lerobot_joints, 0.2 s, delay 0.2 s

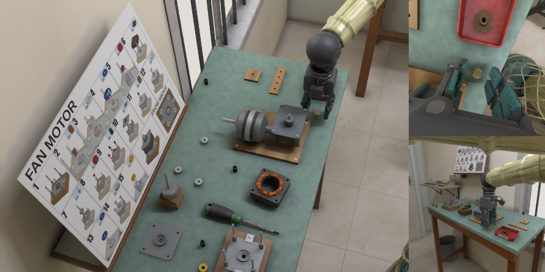R joints 78 56 84 122 -104 -80 -23, 592 -210 42, 0 0 -100, -100 -1 0, 46. Torso joints 704. Camera 446 786 1278, 27 -53 -80, -93 -34 -9
{"j1.pos": 78.0, "j2.pos": 56.3, "j3.pos": 84.3, "j4.pos": 122.5, "j5.pos": -103.9, "j6.pos": -80.5, "j7.pos": -22.7, "grip.pos": 41, "t1.pos": 703.8}

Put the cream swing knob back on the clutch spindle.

{"j1.pos": 76.2, "j2.pos": 56.1, "j3.pos": 84.3, "j4.pos": 121.9, "j5.pos": -105.6, "j6.pos": -79.7, "j7.pos": -22.8, "grip.pos": 41, "t1.pos": 704.7}
